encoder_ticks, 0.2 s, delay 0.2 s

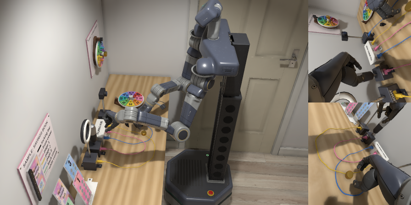R joints -42 25 -14 84 -7 -73 20, 404 170 864, 0 0 -100, 81 58 0, 39, tips 15 20 124, 23 74 125, 6 73 125, -10 40 66, -21 39 59. L joints 50 40 -28 84 59 -82 -98, 580 347 992, 62 16 -77, -26 97 0, 8, tips 15 -30 124, 15 -63 126, 7 -44 74, -10 -40 66, -22 -40 59. Torso joints 621. Base. Camera 242 1578 2148, 5 -79 -62, -100 -7 1
1572,2327,1894,3004,1967,1218,2278,39,15,20,124,23,74,125,6,73,125,-10,40,66,-21,39,59,2620,2502,1725,3006,2724,1110,929,8,15,-30,124,15,-63,126,7,-44,74,-10,-40,66,-22,-40,59,621,0,0,2048

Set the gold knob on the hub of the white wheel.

1577,2324,1893,3000,1979,1229,2258,39,15,20,124,23,74,125,6,74,125,-10,40,66,-21,39,60,2620,2503,1726,3005,2725,1110,928,8,15,-31,124,15,-63,126,7,-44,75,-10,-40,66,-21,-39,58,621,0,0,2048
